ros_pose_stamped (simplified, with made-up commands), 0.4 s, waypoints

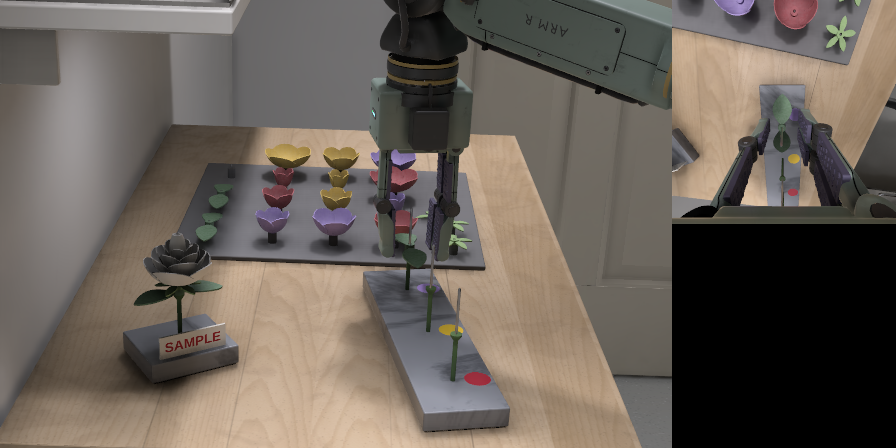R 633 153 925, 0 0 -100, -99 -16 0, 35. Base. Camera 702 1134 1327, 0 -93 -37, -100 -1 3
pose: {position: {x: 0.6331, y: 0.1526, z: 0.9252}, orientation: {x: 0.762, y: -0.647, z: 0.002, w: 0.001}}
gripper: {position: 0.0355}
base: {forward: 0.0000, left: 0.0000, turn_left: 0.000}

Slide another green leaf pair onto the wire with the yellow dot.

pose: {position: {x: 0.6450, y: 0.1355, z: 0.9932}, orientation: {x: 0.759, y: -0.650, z: 0.016, w: -0.010}}
base: {forward: -0.0001, left: 0.0001, turn_left: 0.000}
